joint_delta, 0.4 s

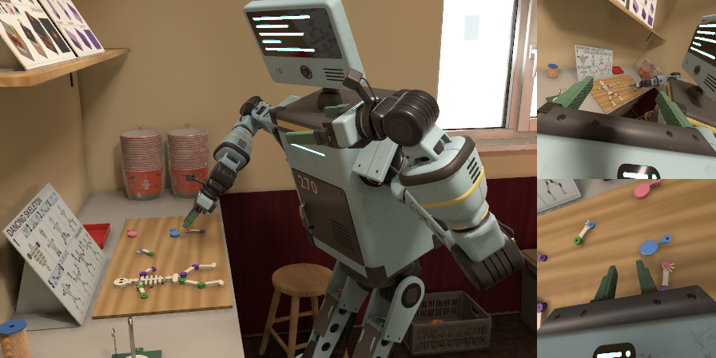R joints 75 103 -98 138 -164 52 93, 321 -480 897, 57 -25 -79, -39 -92 0, 33. L joints 44 69 28 113 -39 78 -9, 334 336 1354, 30 -94 -16, -90 -33 27, 110. Torso joints 471. Base. Camera 868 1186 1528, -44 -86 -27, -89 46 -2

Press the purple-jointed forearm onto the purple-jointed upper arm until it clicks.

R746587253517502556494500 L503501499499501500500500
